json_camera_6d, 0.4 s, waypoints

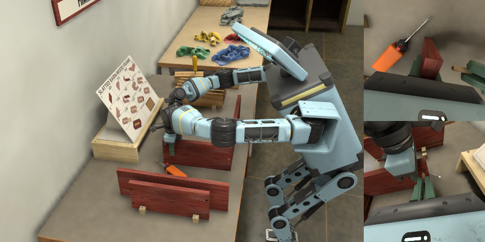R -61 58 1721, -18 89 -42, -97 -10 21, 6. L -42 143 1694, 3 84 55, 22 -54 81, 19. Base. Camera 1117, -3 -84 -55
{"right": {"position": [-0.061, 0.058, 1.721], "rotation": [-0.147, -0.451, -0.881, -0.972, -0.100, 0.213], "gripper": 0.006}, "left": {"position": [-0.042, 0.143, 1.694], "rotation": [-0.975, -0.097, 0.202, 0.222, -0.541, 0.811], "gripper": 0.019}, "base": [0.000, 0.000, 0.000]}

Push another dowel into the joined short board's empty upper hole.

{"right": {"position": [-0.068, 0.079, 1.717], "rotation": [-0.142, -0.450, -0.881, -0.972, -0.104, 0.210], "gripper": 0.000}, "left": {"position": [-0.042, 0.143, 1.693], "rotation": [-0.973, -0.105, 0.207, 0.230, -0.545, 0.806], "gripper": 0.000}, "base": [0.000, 0.000, 0.000]}
